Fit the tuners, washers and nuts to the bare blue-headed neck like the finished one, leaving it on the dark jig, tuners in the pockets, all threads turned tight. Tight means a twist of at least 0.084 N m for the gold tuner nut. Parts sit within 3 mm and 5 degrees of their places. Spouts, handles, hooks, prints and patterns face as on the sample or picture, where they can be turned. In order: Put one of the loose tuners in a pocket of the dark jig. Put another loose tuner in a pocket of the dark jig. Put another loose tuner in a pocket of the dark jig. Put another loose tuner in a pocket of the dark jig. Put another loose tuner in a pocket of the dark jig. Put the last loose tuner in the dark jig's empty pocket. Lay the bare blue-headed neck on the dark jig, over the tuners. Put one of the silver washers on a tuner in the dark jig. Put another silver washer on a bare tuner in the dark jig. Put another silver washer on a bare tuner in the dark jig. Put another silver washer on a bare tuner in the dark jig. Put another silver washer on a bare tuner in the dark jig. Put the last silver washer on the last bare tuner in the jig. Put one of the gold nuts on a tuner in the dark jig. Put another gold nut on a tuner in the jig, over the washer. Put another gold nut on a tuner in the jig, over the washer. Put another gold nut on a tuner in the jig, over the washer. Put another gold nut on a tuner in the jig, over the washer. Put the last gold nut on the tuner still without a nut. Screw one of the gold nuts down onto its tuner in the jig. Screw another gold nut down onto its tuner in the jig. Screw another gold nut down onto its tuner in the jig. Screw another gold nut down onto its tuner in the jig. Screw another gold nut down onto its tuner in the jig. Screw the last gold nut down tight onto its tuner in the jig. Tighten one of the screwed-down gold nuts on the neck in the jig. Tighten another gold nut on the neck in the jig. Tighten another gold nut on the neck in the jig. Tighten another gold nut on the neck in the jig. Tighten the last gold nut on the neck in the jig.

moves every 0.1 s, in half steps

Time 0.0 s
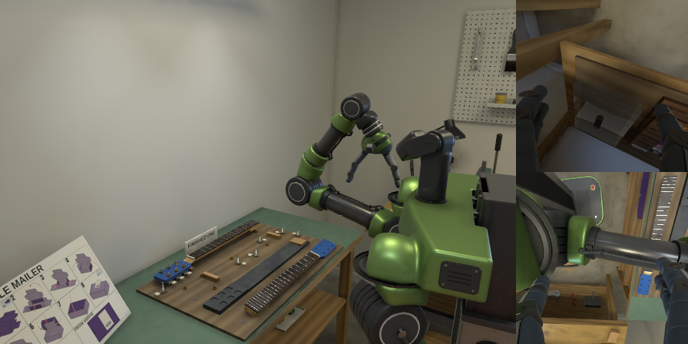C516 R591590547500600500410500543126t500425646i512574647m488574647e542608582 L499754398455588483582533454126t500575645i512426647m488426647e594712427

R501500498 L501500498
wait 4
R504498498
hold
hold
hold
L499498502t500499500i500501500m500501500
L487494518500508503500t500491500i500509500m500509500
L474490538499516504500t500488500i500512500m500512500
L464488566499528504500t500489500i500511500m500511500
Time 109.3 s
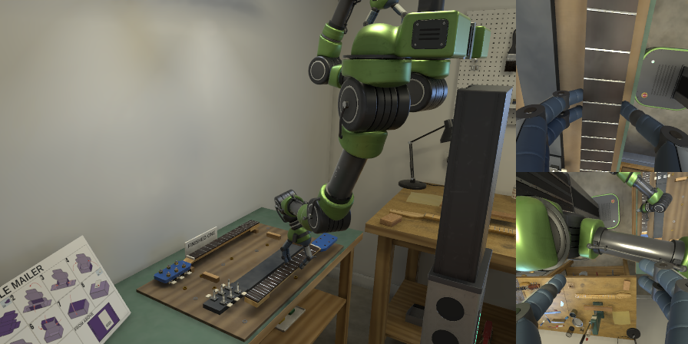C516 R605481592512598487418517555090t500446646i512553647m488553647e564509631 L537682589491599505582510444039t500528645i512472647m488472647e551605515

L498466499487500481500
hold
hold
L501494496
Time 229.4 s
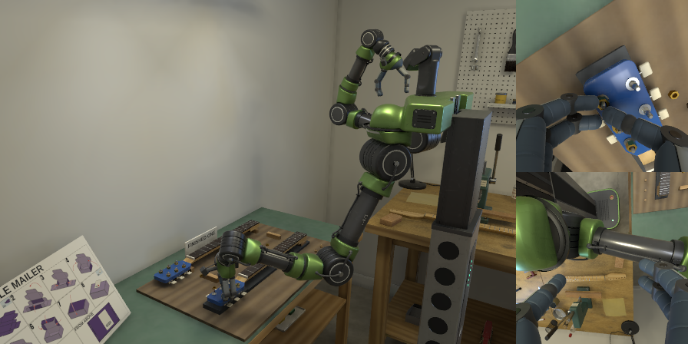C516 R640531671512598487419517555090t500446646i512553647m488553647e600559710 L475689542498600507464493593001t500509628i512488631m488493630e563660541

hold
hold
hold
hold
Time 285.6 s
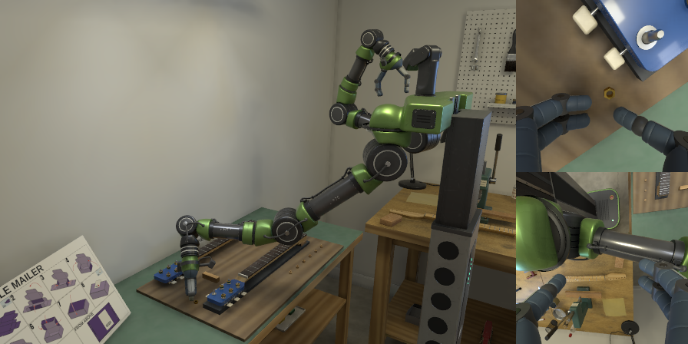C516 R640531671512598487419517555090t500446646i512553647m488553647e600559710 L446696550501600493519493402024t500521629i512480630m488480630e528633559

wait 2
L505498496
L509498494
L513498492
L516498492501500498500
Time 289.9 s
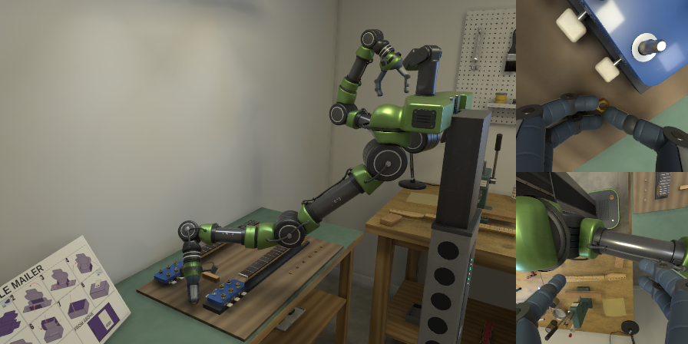C516 R640531671512598487419517555090t500446646i512553647m488553647e600559710 L448700548502600494519494402002t500511628i512488631m488494629e529635558

L501484498
L501476498t500499500i500504498
L506468499t500498500i500502499m500501500
L520460500499506502500
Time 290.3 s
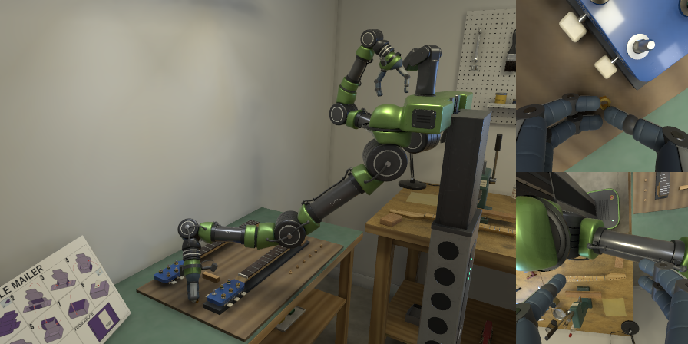C516 R640531671512598487419517555090t500446646i512553647m488553647e600559710 L448697548502600494519494402001t500511629i512490630m488494629e530636558

L538450498499516502500t500497499
L563438499499530502500m500501500
L580430496498538499500i500503499
L581440497498538499500
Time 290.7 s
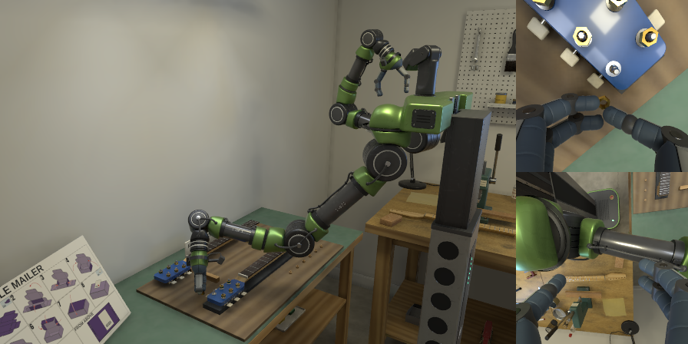C516 R640531671512598487419517555090t500446646i512553647m488553647e600559710 L455689548500600493507493400001t500510629i512489631m488495629e539645557

L570458496498530499500
L546478499
L523490499500510500500
L508496499
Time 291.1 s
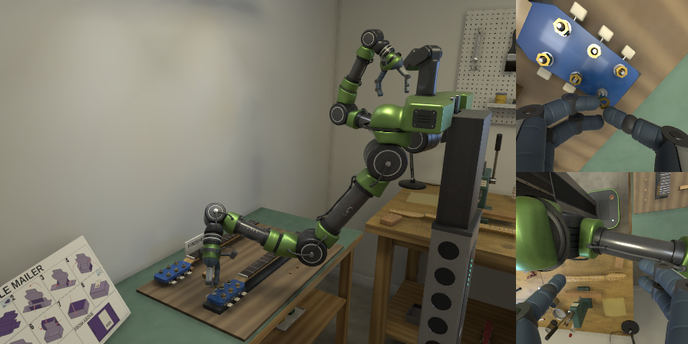C516 R640531671512598487419517555090t500446646i512553647m488553647e600559710 L464683548499600493494493400000t500510629i512489631m488495629e548652557

hold
hold
hold
hold
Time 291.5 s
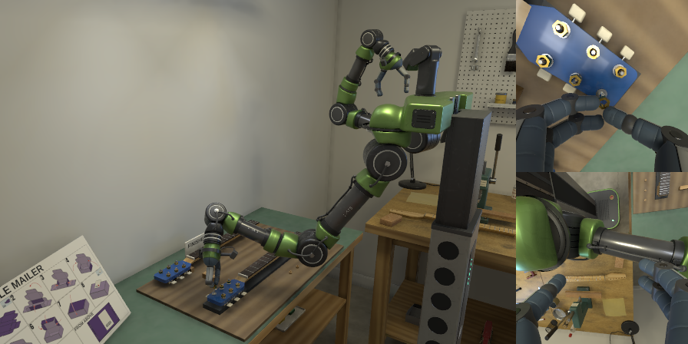C516 R640531671512598487419517555090t500446646i512553647m488553647e600559710 L464683547499600493493493401000t500510629i512489631m488495629e548652557

L500500500500498497500
L497504500501498496500
L496508499
L498510499
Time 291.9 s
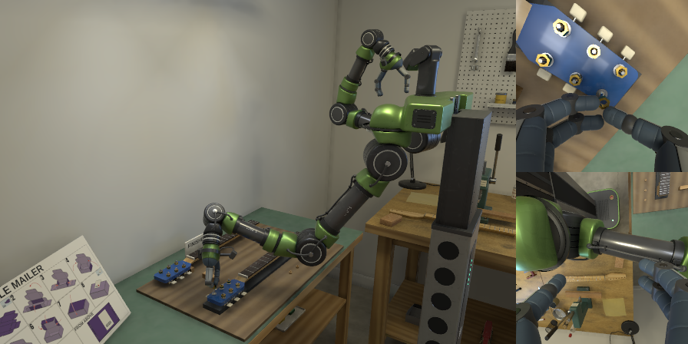C516 R640531671512598487419517555090t500446646i512553647m488553647e600559710 L463684548501600493494493400000t500510629i512489631m488495629e547651557

L501510498
L503510500
L503512500
L503512500
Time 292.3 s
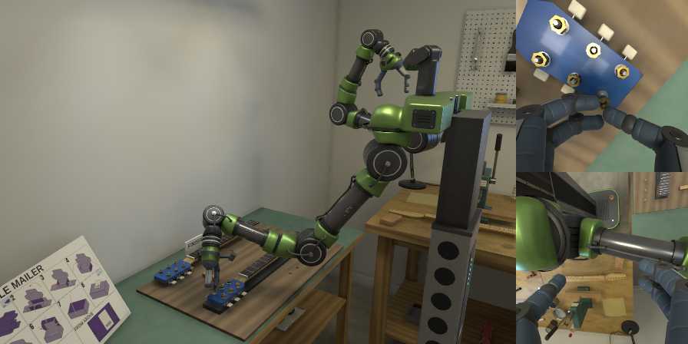C516 R640531671512598487419517555090t500446646i512553647m488553647e600559710 L463686547501600493494493400000t500510629i512489631m488495629e547651557

L501512498
L501512498
L501512498
L503510500
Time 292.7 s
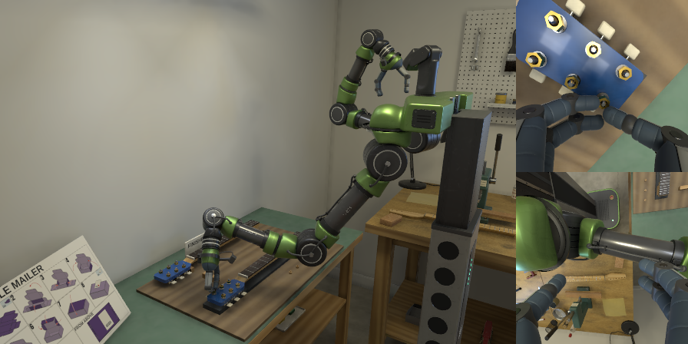C516 R640531671512598487419517555090t500446646i512553647m488553647e600559710 L463688547501600493494493400000t500510629i512489631m488495629e548651557

L503506500i500503499
L503498500t500499499
Lt500498499
hold
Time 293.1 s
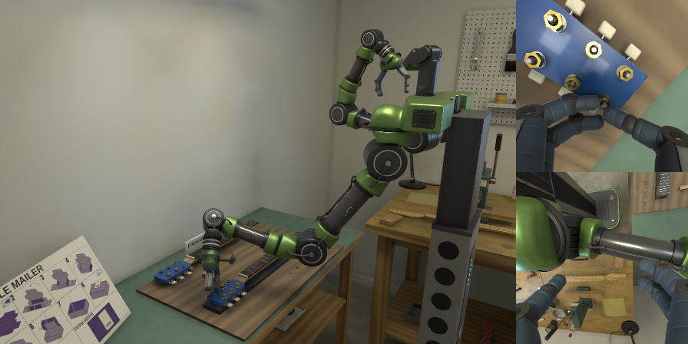C516 R640531671512598487419517555090t500446646i512553647m488553647e600559710 L463688547501600493494493400001t500510629i512489631m488495629e548651557

Li500502499
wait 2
L501498498t500499499
Li500501500
L501490498t500501500i500499500m500499500
L501480498t500503500i500498500m500497500
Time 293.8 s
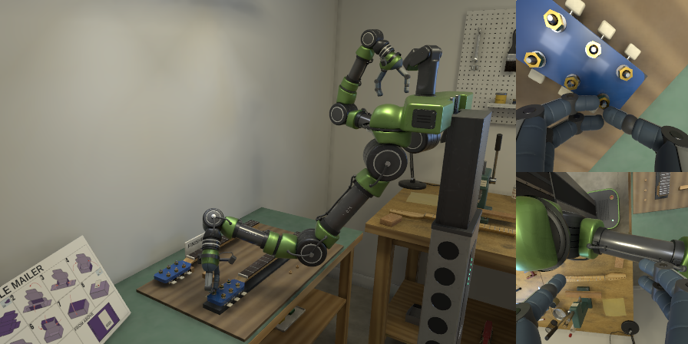C516 R640531671512598487419517555090t500446646i512553647m488553647e600559710 L463688547501600493494493400001t500510629i512489631m488495629e547651557

L501470498t500504500i500496500m500496500
L501462498t500506501i500495500m500490501
L501450498500500503500i500497500
L503442500
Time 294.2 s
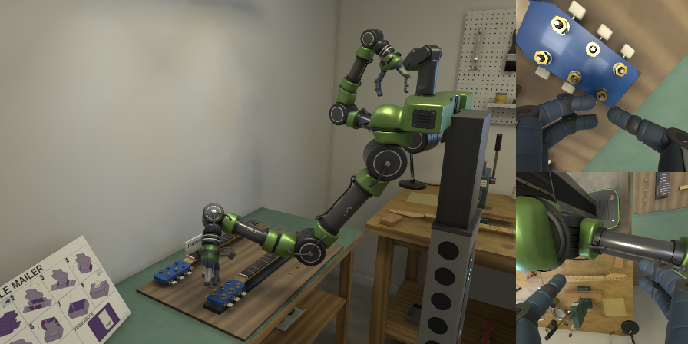C516 R640531671512598487419517555090t500446646i512553647m488553647e600559710 L463684547501600493494493400011t500515629i512485631m488489630e546651557

L503454500500500503500
L503472500t500501500
Lm500499500
hold
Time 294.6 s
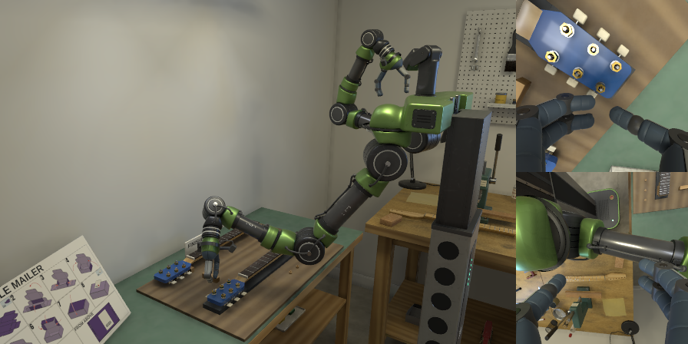C516 R640531671512598487419517555090t500446646i512553647m488553647e600559710 L463677547500600493494493400015t500517630i512484631m488485630e546650557

hold
L503498500
hold
Lt500502503i500498502m500498503
Lt500515512i500486511m500486512
Lt500536517i500465517m500465517
Lt500548513i500453513m500453513
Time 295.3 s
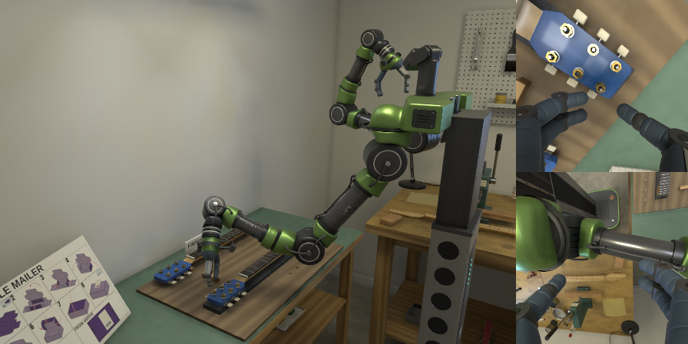C516 R640531671512598487419517555090t500446646i512553647m488553647e600559710 L463677547500600493494493400047t500533642i512469643m488469643e546650557

Lt500541504i500458504m500458504
hold
Lt500510498i500488498m500489498
Li500496499
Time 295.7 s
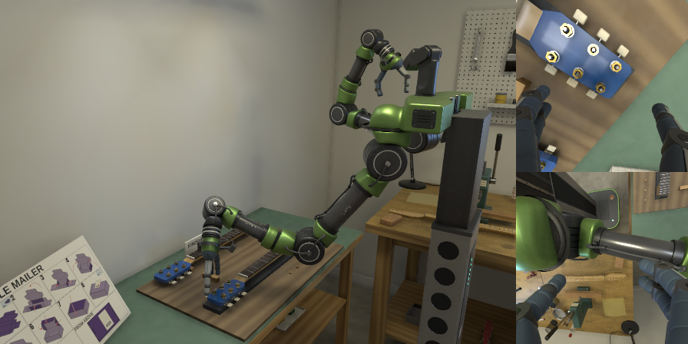C516 R640531671512598487419517555090t500446646i512553647m488553647e600559710 L463677547500600493494493400126t500574646i512428647m488428647e546650557

Lm500498499
R503496500 L503496500
R503490500e498494499 L503488500e499490502
R503478500e498482499 L503476500e499476502
R504464498e498466499 L501462498e499460502
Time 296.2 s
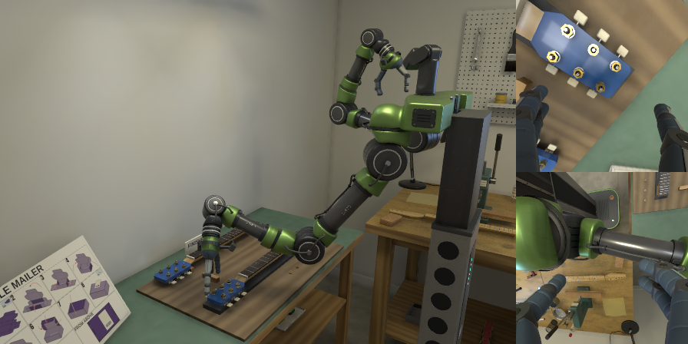C516 R640529671512598487419517555090t500446646i512553647m488553647e600558710 L463676547500600493494493400126t500575646i512426647m488426646e546649557

R504450498e498454499 L501448498e499448502
R504436498e498440499 L501436498e497442500
R504430498e500436497 L503430500e496440502
R503434500e500438497 L503432500e496440502
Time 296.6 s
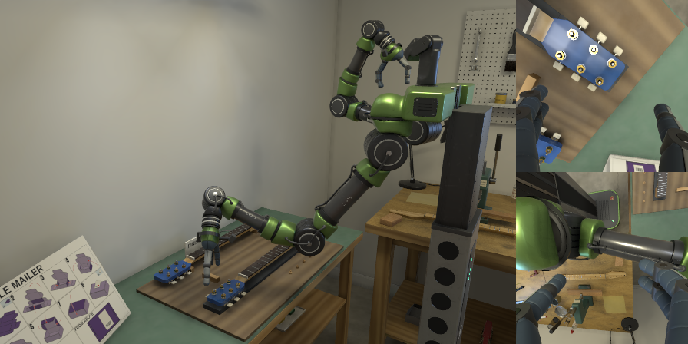C516 R640520671512598487419517555090t500446646i512553647m488553647e600549710 L463667547500600493494493400126t500575646i512426647m488426646e545641557

R503440500e498444499 L503436500e497442500
R503444500e498450499 L503442500e499442502
R503444500e498448499 L501442498e499442502
R503442500e498446499 L501442498e499442502
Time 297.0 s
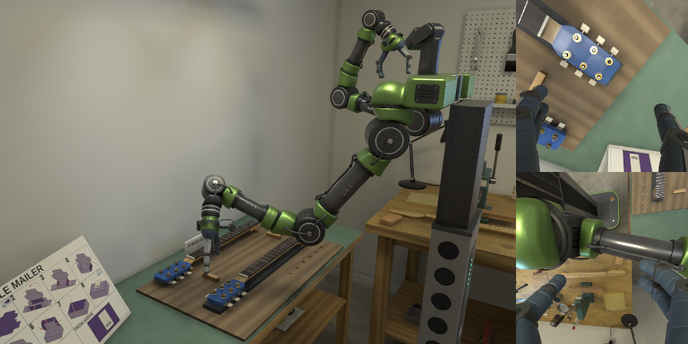C516 R640511671512598487419517555090t500446646i512553647m488553647e600540710 L463658547500600493494493400126t500575646i512426647m488426646e545632557

R504444498e498448499 L501444498e499442502
R504442498e498446499 L503442500e499442502
R504446498e498450499 L503444500e499442502
R503444500e498448499 L503442500e499442502
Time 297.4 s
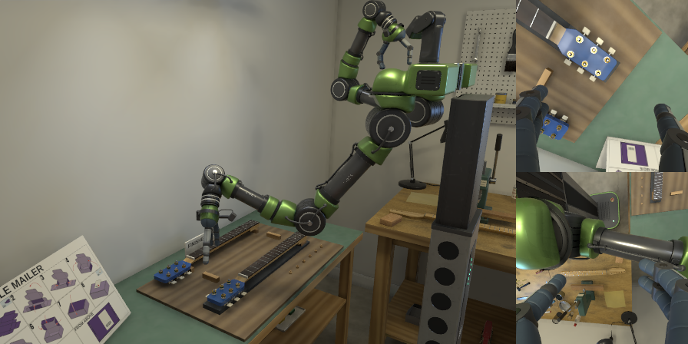C516 R640502671512598487419517555090t500446646i512553647m488553647e600531710 L463649547500600493494493400126t500575646i512426647m488426646e545623557

R503444500e498450499 L503442500e499442502
R504444501e498448499 L503442500e499442502
R504444501e498448499 L503442500e499442502
R504444498e498448499 L503444500e499442502
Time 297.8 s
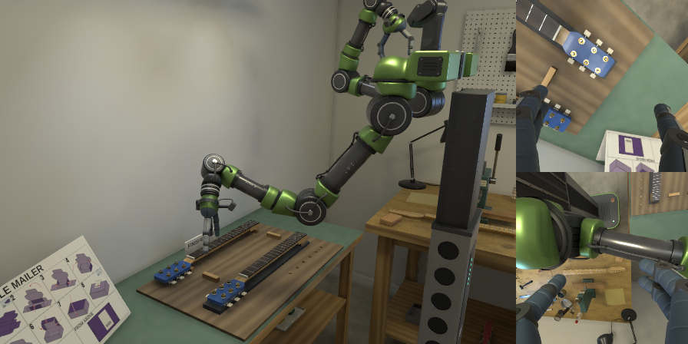C516 R640493671512598487419517555090t500446646i512553647m488553647e600522710 L463640547500600493494493400126t500575646i512426647m488426646e545614557

R504444498e498448499 L503444500e499442502
R504444498e497448498 L503442500e499442502
R503448500e497452500 L503446500e499442502
R503456500e497460500 L501454498e502444501
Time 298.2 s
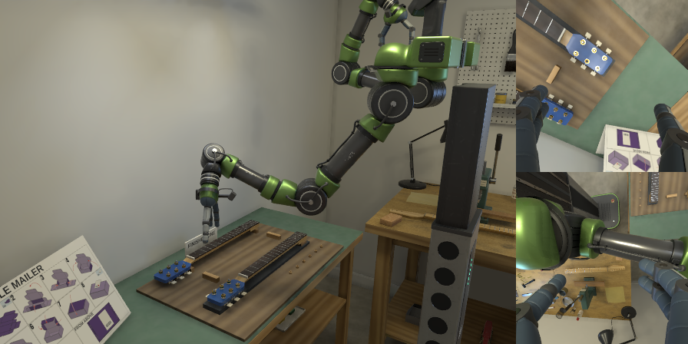C516 R640485671512598487419517555090t500446646i512553647m488553647e600513710 L463631547500600493494493400126t500575646i512426647m488426646e545605557

R503468500 L501468498e502458501
hold
L503492500
hold
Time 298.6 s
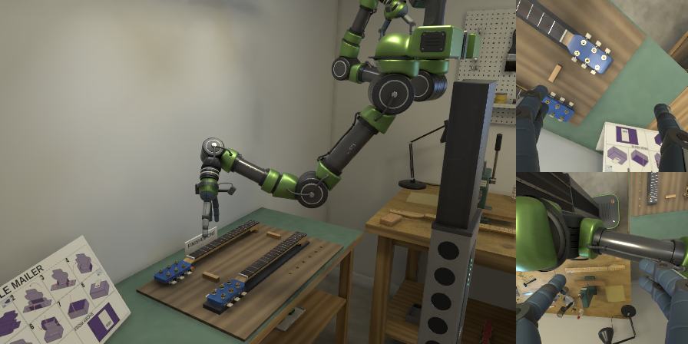C516 R640481671512598487419517555090t500446646i512553647m488553647e600510710 L463628547500600493494493400126t500575646i512426647m488426646e546600557

hold
L513510522500502500500t500494500i500505500m500506500
L526526549t500488500i500512500m500512500
L545548585502504501500i500511500m500512500
L556564610502506501500t500490499i500510499m500511499
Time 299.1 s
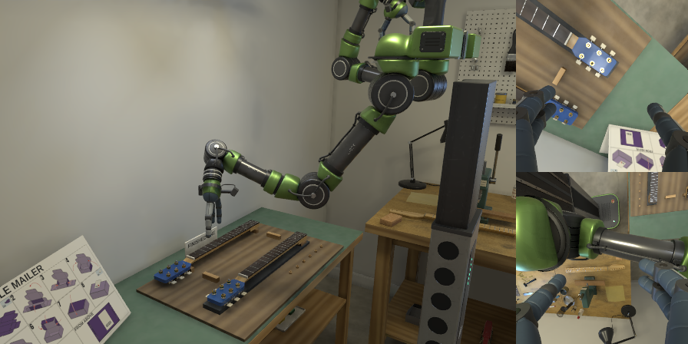C516 R640481671512598487419517555090t500446646i512553647m488553647e600509710 L466631553500600493493493400110t500565646i512437647m488437647e549602559

L562574625504508501500t500490500i500510500m500511500
L565578632504510501500t500489500i500511500m500512500
L568580634506510499500t500489500i500512500m500513500
L568580634506510499500t500489500i500511500m500512500
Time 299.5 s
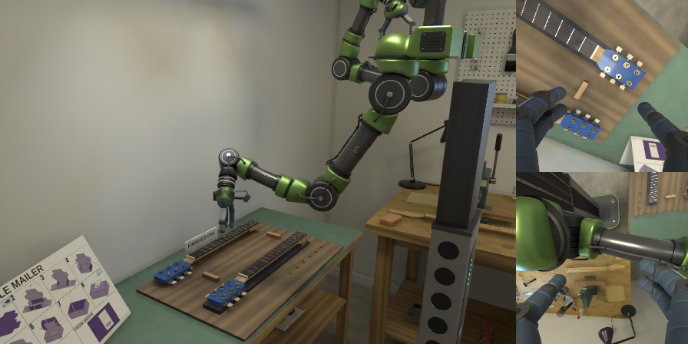C516 R640481671512598487419517555090t500446646i512553647m488553647e600509710 L474642571499600495489495401088t500554646i512448647m488449647e558606564

L566580633506510499500t500489500i500511500m500512500
L566582633506510499500t500489500i500512500m500512500
L566580633506510499500t500489500i500512500m500512500
L568580634506510499500t500488500i500512500m500512500
